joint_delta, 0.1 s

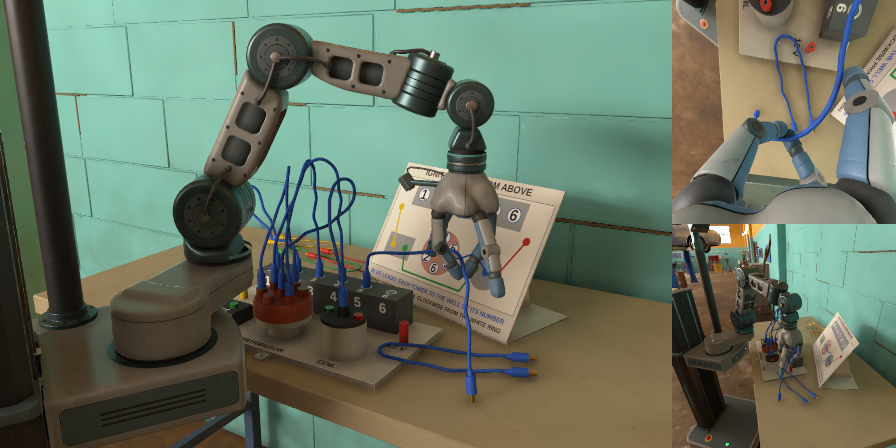R joints -43 74 19 92 1 69 -26, 520 -94 175, -1 0 -100, 99 -10 -1, 0, tips 0 -7 158, 102 0 153, 0 8 158, -102 0 153. Torso joints 575. Base. Camera -78 -905 529, 41 87 -27, 90 -43 -2

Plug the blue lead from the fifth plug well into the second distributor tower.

R492508502520500478494500t500506497i500500500m500492496r499500500
